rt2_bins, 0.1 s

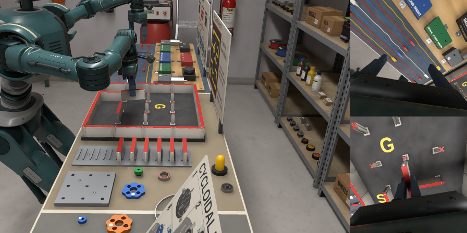R 406 -74 943, 9 0 -100, 0 -100 0, 11. L 386 438 1037, 0 0 -100, 57 -82 0, 110. Base. Camera 532 -1289 1448, 3 89 -45, 100 -2 3

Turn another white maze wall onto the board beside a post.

0 128 128 126 128 128 128 255 128 128 128 128 128 128 0 128 128 128
